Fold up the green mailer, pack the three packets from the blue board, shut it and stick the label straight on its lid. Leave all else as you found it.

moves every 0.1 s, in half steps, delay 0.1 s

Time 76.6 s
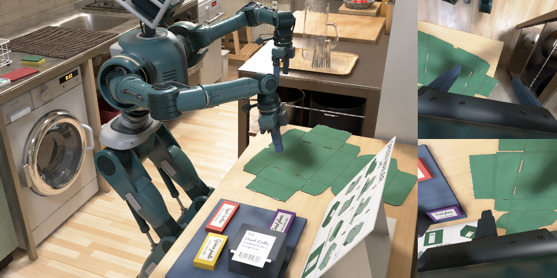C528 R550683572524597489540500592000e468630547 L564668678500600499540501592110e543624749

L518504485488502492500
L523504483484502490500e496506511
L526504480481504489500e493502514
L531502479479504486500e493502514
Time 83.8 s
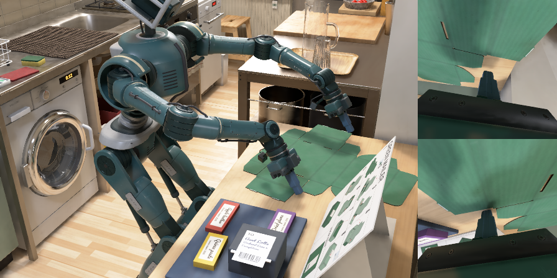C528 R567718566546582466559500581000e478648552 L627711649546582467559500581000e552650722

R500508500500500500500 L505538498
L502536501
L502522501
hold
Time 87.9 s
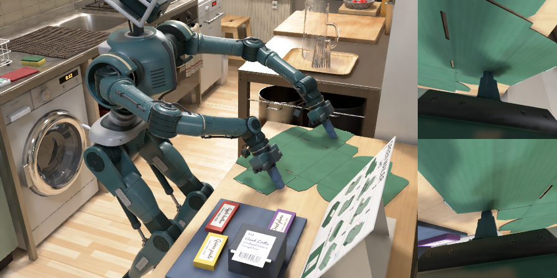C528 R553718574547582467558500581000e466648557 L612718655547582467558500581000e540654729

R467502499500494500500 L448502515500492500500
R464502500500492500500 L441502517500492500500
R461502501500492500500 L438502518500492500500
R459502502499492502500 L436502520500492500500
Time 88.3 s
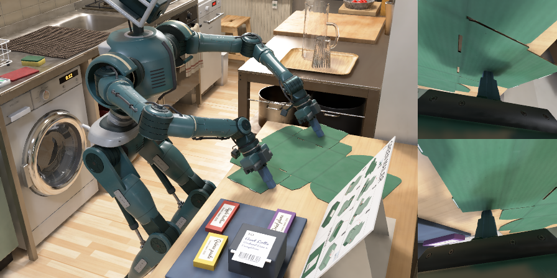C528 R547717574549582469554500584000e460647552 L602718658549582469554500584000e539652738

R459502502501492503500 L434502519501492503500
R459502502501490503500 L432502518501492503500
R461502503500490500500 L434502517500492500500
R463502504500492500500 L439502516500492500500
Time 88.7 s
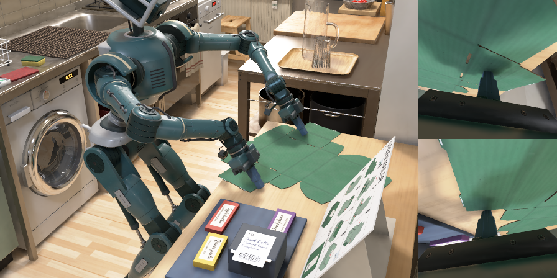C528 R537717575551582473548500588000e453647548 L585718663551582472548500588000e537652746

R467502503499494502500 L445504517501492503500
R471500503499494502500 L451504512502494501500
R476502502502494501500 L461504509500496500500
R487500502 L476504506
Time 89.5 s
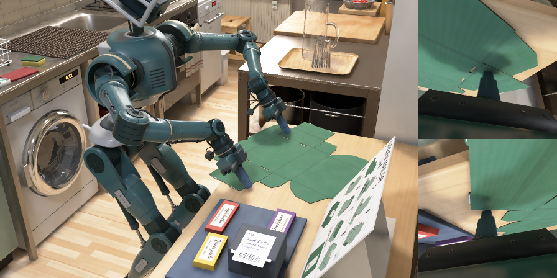C528 R529717575552582476542499591000e444647544 L572718666552582476542500591000e535653752

L543456481500512500500
L568462471500518500500
L580488465500524500500
L590496462500526500500
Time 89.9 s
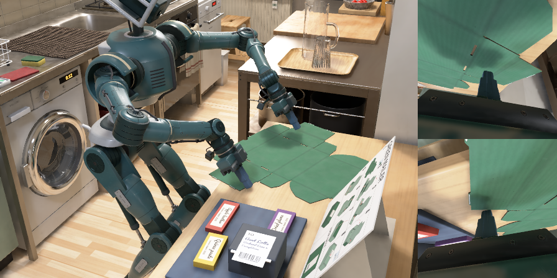C528 R529717575552582476542499591000e445647544 L583712662549582471552499586000e536650750

L590496462500526500500
L590496462500526500500
L585500464498524499500
L563514473498516499500
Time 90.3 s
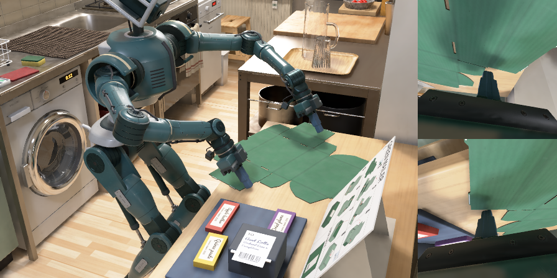C528 R529717575552582476542499591000e445646544 L602712654542582462567500574000e539650739

L535528485501510498500
L515536493
L505534498
L500522500
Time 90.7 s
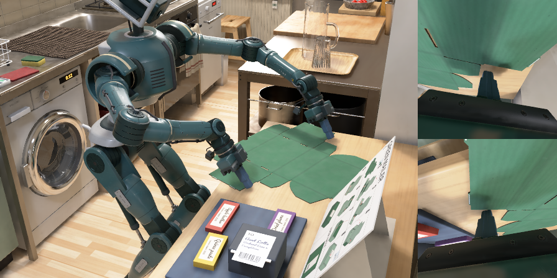C528 R529717575552582476542499591000e445646544 L609718651540582459572499569000e540654729

hold
R500502500
hold
hold
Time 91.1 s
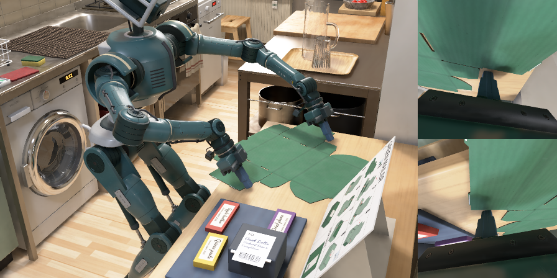C528 R529718575552582476542499591000e445647544 L609719651540582459572499570000e540655729

L492504504499500502500
L487506508
L483506511499500502500
L481508512499498502500
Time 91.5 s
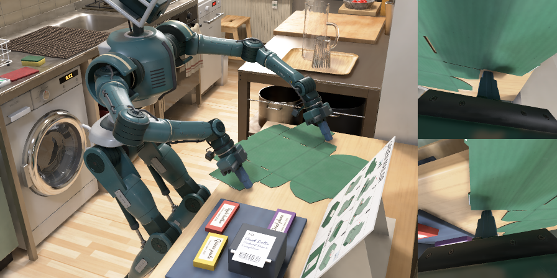C528 R529718575552582476542499591000e445647544 L608719652540582459572500569000e540655731

L474508514499494502500
L463508521501490503500
L453508526503486503500e497482533
L446508525501484503500e492488540
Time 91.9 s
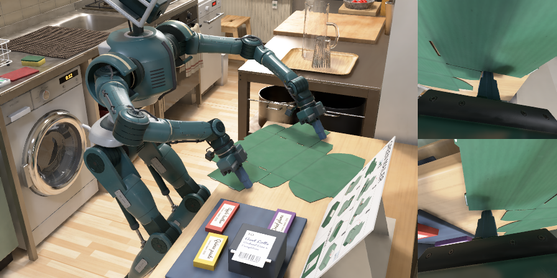C528 R529718575552582476542499591000e445647544 L602719655543581460568500573000e539654736

L439508529501482503500e489498543
L432510529501482503500e488502540
L430510528501482503500e490498535
L430510528501480503500e489504530
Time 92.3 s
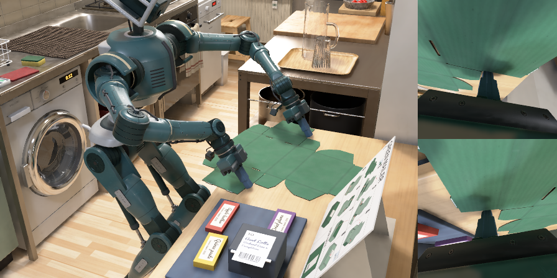C528 R529718575552582476542499591000e445646544 L590719660548581466558500582000e537652745

L430510528501480504500
L432510525502482507500
L441510522502486505500
L452510517502488505500
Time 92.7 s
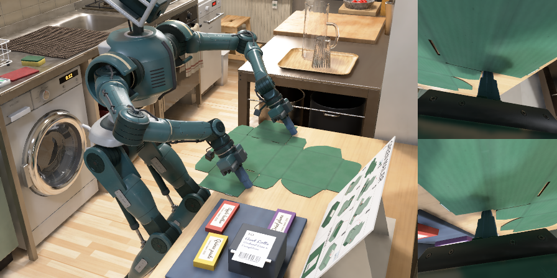C528 R529718575552582476542499591000e445646544 L577719665552581473546500589000e535653751

L468510512
L483510507501498503500
hold
hold
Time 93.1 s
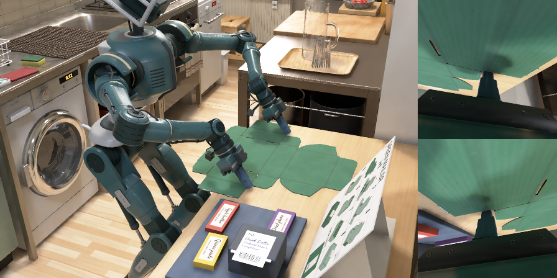C528 R529718575552582476542499591000e445646544 L572719667553581475542500591000e534654752

R507468498511514504500 L484480492502502505540
R515442495525532507500 L471454481502502505540
R521456495543552509500 L450458467501502503540
R527486495559568513500 L426486459502500505540
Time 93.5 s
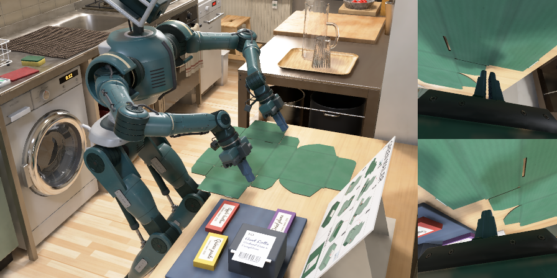C528 R531710575546587479557489582000e445644544 L568713664551582475543500590011e535652752

R534498495566574513500 L418500451502500505540
R535500498566574513500 L417502453503500503540
R537498498566576513500 L413500452503500503540
R537500498566576513500e522518510 L415500453501500503537
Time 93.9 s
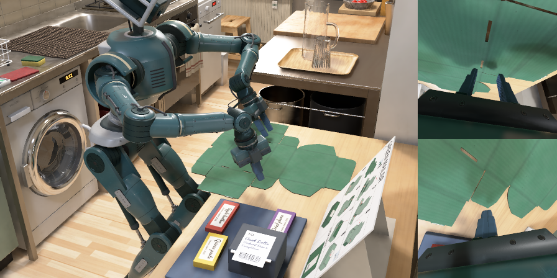C528 R538709574531595504591469526000e450646546 L549712654549584477543500590047e538653741

R537500498566576513500 L415502453501500504500e509510422
R539500499566576513500 L412502454502500505500
R535520502567576513500 L415500453
R530542506562570511500 L420508457503500503500
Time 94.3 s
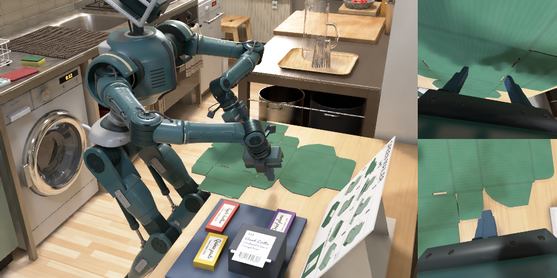C528 R546709574532588534589484458000e454650549 L530712643546586478543500590080e540656723

R518530504538544507500 L444518467
L470530483
L489536496
L498534499499502502500
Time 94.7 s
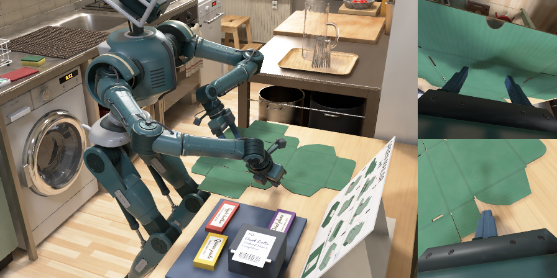C528 R549714575539581544575501434000e454657550 L519717637545587479543500590080e539660709

L501520498
hold
L500502500
hold
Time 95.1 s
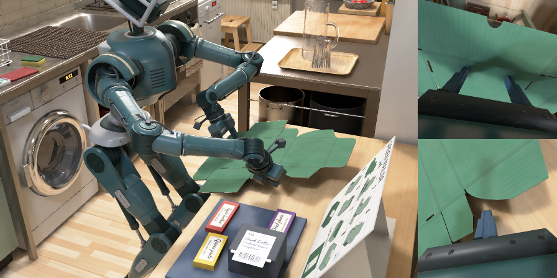C528 R549715575539581544575500434000e454657550 L519721637545587478544500590080e538663710

hold
R516504527521494482500
R532506552542488466500
R536508555544488465500
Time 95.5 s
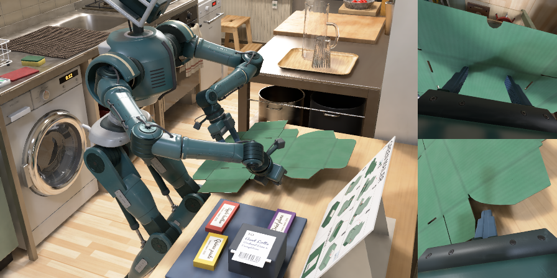C528 R552715579544572554577501437000e453660550 L519721637545587478544500590080e538663710

R534502548536488470500 L503498497
R522502529521494482500 L513476488498500495500
R507502511 L528456474494500492500
L547464464494500492500
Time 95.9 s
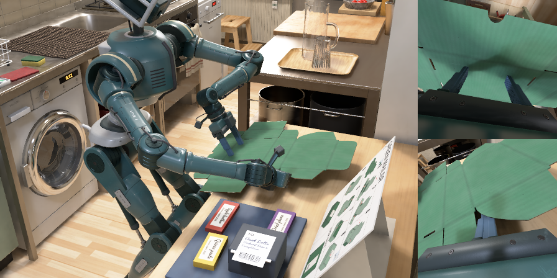C528 R557716587550550571581500442000e456672556 L521717635547585477544500590080e538661709

L562484456496500492500
L553508466498500495500
L533520478497500497500
L514530490
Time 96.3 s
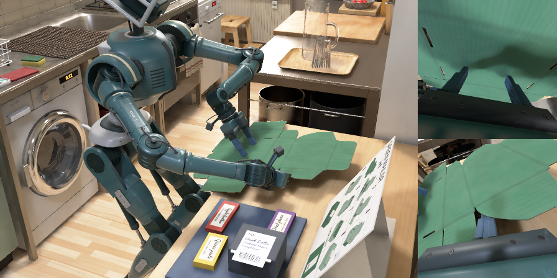C528 R557716587551550570581500442000e456673556 L533715627551583475544500590080e539658707

R499494502500498500500 L504532495499500497500
R492470512501494503500 L501528498498500495500
R484444522504490501500 L500524500494500492500
R471432528510478495500 L500522500494500492500
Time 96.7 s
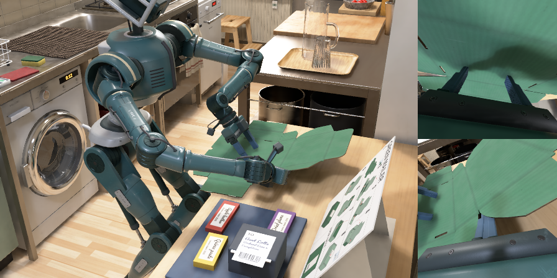C528 R556712588548550572583501444000e456671556 L534718627555579474543500590080e538660706

R461432531518466492500 L498524499494502492500
R452440534520464490500 L498526499494502492500
R443450535519466490500 L498528499496502494500
R439466535513478492500 L498530499496502494500
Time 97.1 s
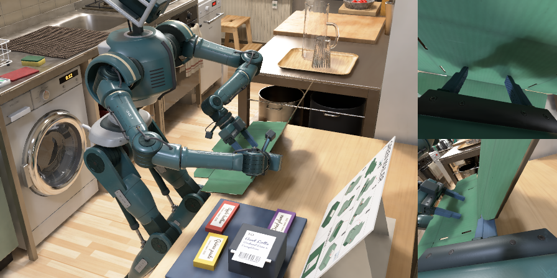C528 R545699594533539586593501464000e453670553 L533717627563572470543500590080e538661706

R436478537 L500530500496502494500
R433492538 L500532500496502494500
R433506540504496501500 L501534498495502496500e496510494
R436524530 L499520502498500499500
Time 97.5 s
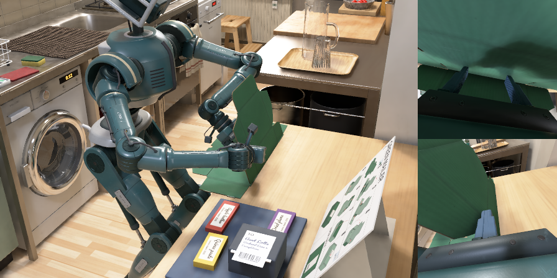C528 R532697601529535589595499469000e442671549 L534718626569564467543500590080e537662705

R447530524
R499504496
R551478469
R580478448499500502500e574486518
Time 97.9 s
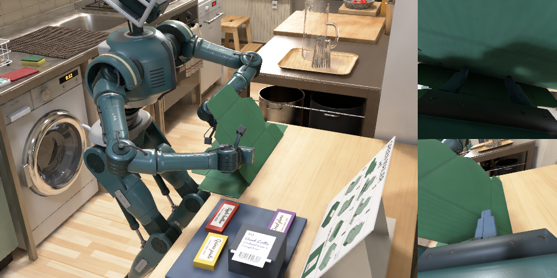C528 R527698603528534590595499470000e435672547 L534718626570563466543500590080e537662704

R581494440497506503500e574484520
R563508425487522508500 L497520503
R540518412478540513500
R515514405471552515500
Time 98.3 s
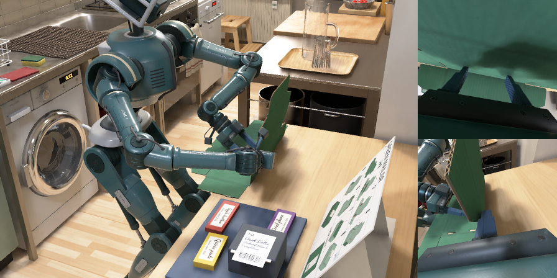C528 R542697589536541584592501460000e448669550 L534718626570563466543500590080e537662704

R496508411471554515500
R494502445482536508500
hold
hold
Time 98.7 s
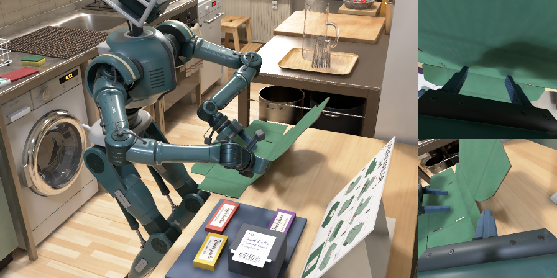C528 R542698574555557562575500434000e437662544 L533718626570563466543500590080e537662704

R500502500
R493502502502502505500 L498518506504500508500
R460502518513520530500 L504502512506494524500
R422502534525538554500 L512486521513486541500
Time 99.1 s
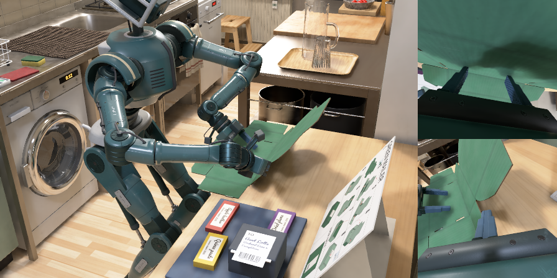C528 R540699575554558561573505432000e436661544 L533718627568565468543500590080e537662704

R405498540533544563500 L514484526515482552500
R403500546534544565500 L513490530518480562500
R407504552530542559500 L515498531520478564500
R411508558528538552500e446476496 L513500528518478564500
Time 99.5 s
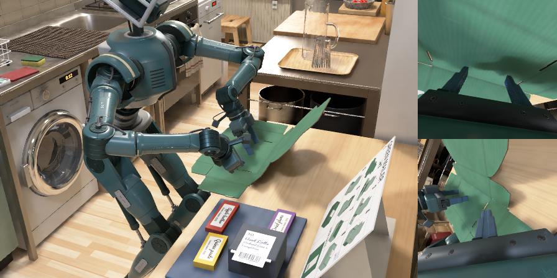C528 R520699584544567559535548420000e423654540 L537715633539591485528503596080e539657711

R418512564525530543500e454482498 L508508526516480557500
R423516572520526535500e461490501 L507516522514484550500
R432522578517520525500e466494501 L504530512509490529500
R436524579515516518500 L501536504503496510500
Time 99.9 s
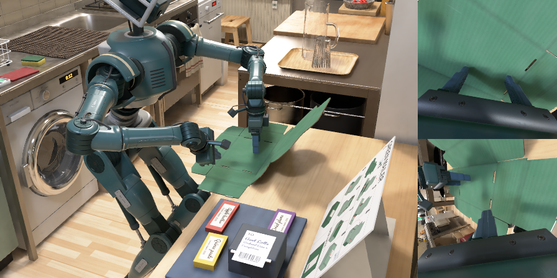C528 R502702598538569561499566425000e412650540 L539718638501600499514501599080e540658714

R438524580514516515500 L499526502
R439526580512516515500
R444526580512514515500
R445530576512514515500
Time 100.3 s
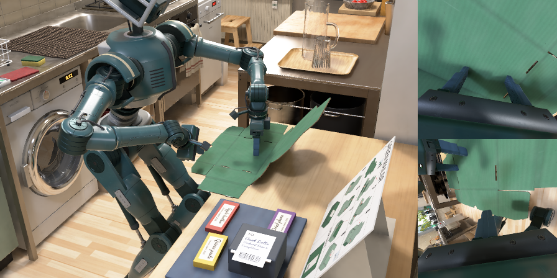C528 R488707616538568563483572433000e407651540 L539720638500600500513500599080e539660713

R463540561509516505500
R482550545506518496500
R494552534503518491500e498558512
R504548525502516488500e490564516
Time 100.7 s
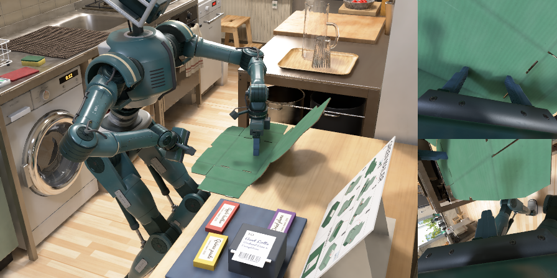C528 R481717629544565562474576440000e409656541 L539720638500600500513500599080e539660713

R512544515500516487500
R515540512498516487500
R517538512498514487500e476568532
R531526509496514486500e465580545
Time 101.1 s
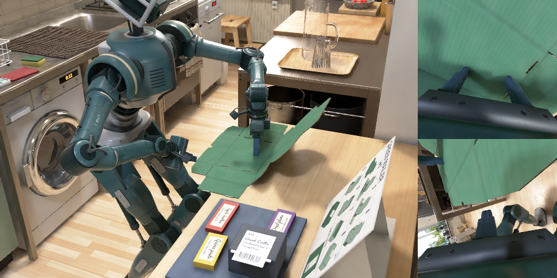C528 R483726633557559557475579444000e406670545 L539720638500600500513500599080e539660713

R545512505494518487500e456594563
R552506504494520487500e455600579
R534506499494514492500e467566563
R513504498e484526528
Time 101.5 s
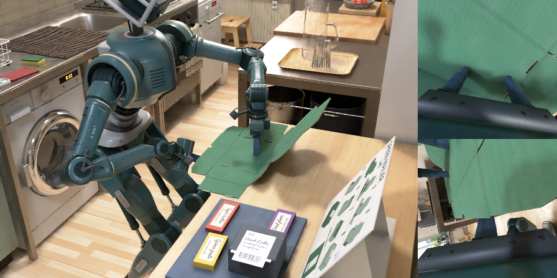C528 R491728634568555548475579444000e398689558 L539720638500600500513500599080e539660713

hold
hold
R504468499501498503500e506498494
R509438499502494505500e519490483
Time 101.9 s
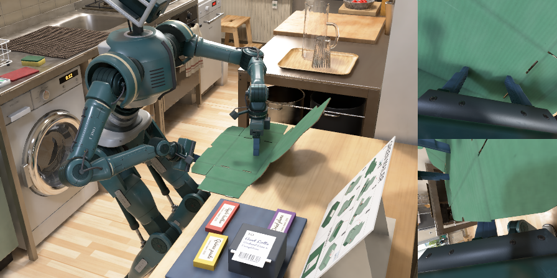C528 R493728634570555545474579444000e396693561 L539720638500600500513500599080e539660713

R516428497502490505500
R525430496504490506500
R534434495502494505500
R544442490
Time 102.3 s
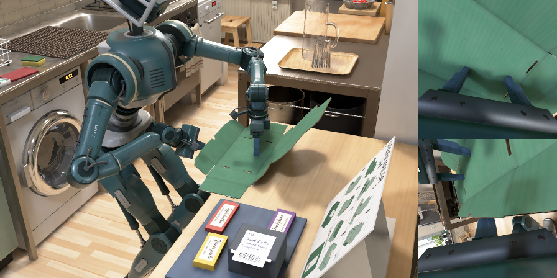C528 R496713633565557551474579444000e403689557 L539720638500600500513500599079e539660713

R556454486
R566468481e558496491
R571490474
R570512470501500498500
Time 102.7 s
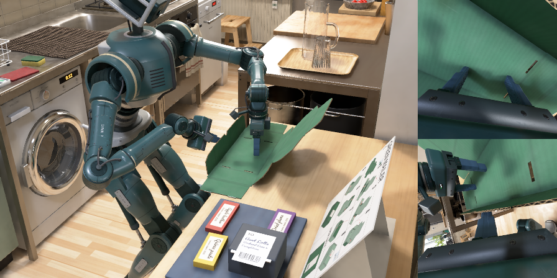C528 R508705630564558551474579444000e414689555 L539720638500600500513500599079e539660713

R563532473
R548540479
R508510494
R471480511
